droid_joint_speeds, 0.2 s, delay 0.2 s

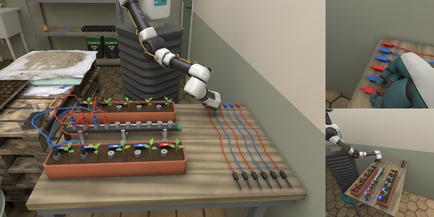R joints 33 -3 55 46 -86 -40, 484 -37 29, -45 36 -82, 62 78 0, 9, tips 15 29 124, 15 64 125, 7 44 74, -10 40 66, -21 39 60. Torso joints 439. Base. Camera 1033 -824 586, -63 56 -53, 66 76 1

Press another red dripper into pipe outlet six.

[-0.02, -0.01, -0.03, -0.01, 0.04, -0.03, 0.90, 0.000, 0.000, 0.000, 0.000, 0.000, 0.000, 0.000, 0.000, 0.000, 0.000, 0.000, 0.000, 0.000, 0.000, 0.000, 0.000, 0.000, 0.000, 0.00]
